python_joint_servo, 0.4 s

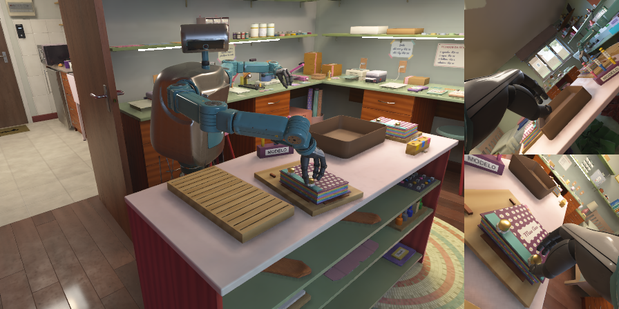R joints 100 46 -91 45 125 -70 -68, 643 -373 895, 1 1 -100, 51 86 1, 34, tips 15 23 124, 21 71 126, 4 71 125. L joints 93 110 -85 84 -7 74 90, 387 515 1038, 45 -50 -74, -49 56 -67, 14, tips 15 -32 124, 21 -61 126, 4 -61 125. Torso joints 216. Base. Camera 735 -1372 1385, -32 87 -38, 94 34 -3
right.servo_j([1.737, 0.803, -1.580, 0.781, 2.183, -1.225, -1.186])
right.gripper.move(0.034)
right.move_thumb(0.015, 0.023, 0.124)
right.move_index(0.021, 0.071, 0.126)
right.move_middle(0.004, 0.071, 0.125)
left.servo_j([1.625, 1.915, -1.485, 1.467, -0.125, 1.285, 1.566])
left.gripper.move(0.014)
left.move_thumb(0.015, -0.032, 0.124)
left.move_index(0.021, -0.061, 0.126)
left.move_middle(0.004, -0.061, 0.125)
torso.move(0.216)
base.move(0.000, 0.000, 0.000)

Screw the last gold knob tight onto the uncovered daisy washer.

right.servo_j([1.736, 0.793, -1.581, 0.760, 2.182, -1.237, -1.194])
right.gripper.move(0.033)
right.move_middle(0.004, 0.072, 0.125)
left.move_index(0.021, -0.062, 0.125)
